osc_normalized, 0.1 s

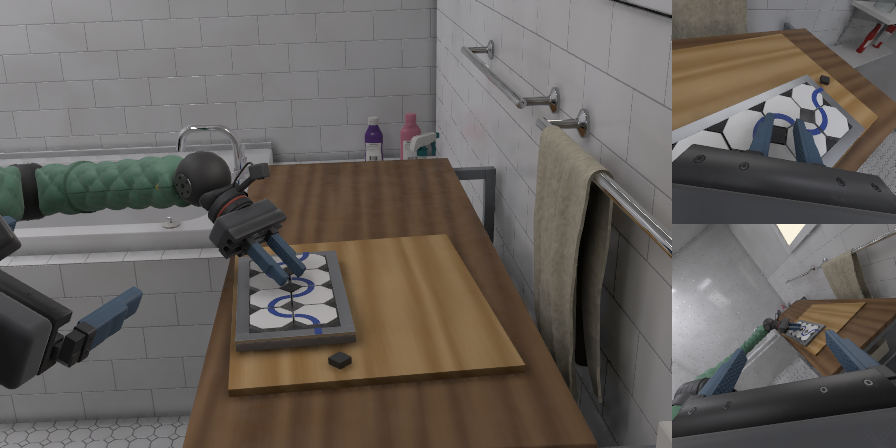R 629 -49 1151, 8 99 -10, 91 -12 -41, 110. L 650 493 904, 74 -38 -55, -46 -89 0, 28. Base. Camera 970 -573 1404, -21 91 -36, 98 21 -4

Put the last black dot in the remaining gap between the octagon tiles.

[-0.001, 0.002, 0.000, 0.000, 0.000, 0.000, -1.00, 0.049, -0.069, 0.015, 0.005, 0.005, -0.011, 0.35, 0.000, 0.000, 0.000]
